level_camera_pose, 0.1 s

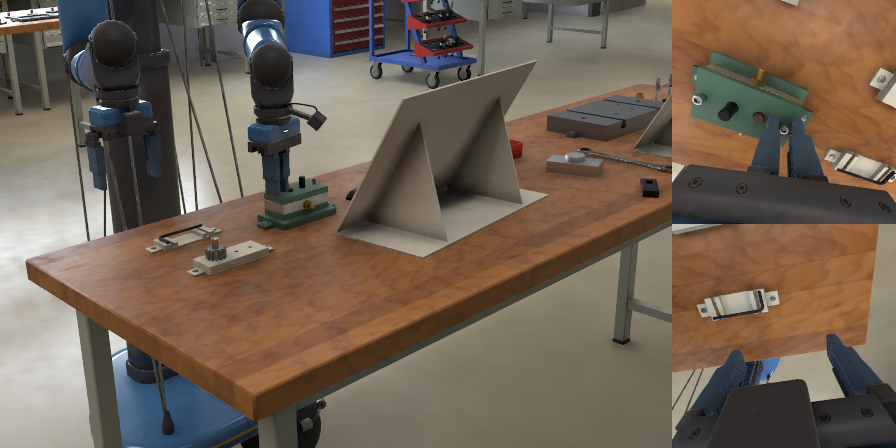R -367 440 1490, 0 100 0, -72 0 -69, 94. L -121 499 1593, 0 100 1, -58 0 -81, 14. Base. Camera 571, -1 34 94, 100 3 0
R408610622500600500428500431094 L470625648500600501442500419014 B500500500

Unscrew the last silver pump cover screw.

L470625648500600501412500453000
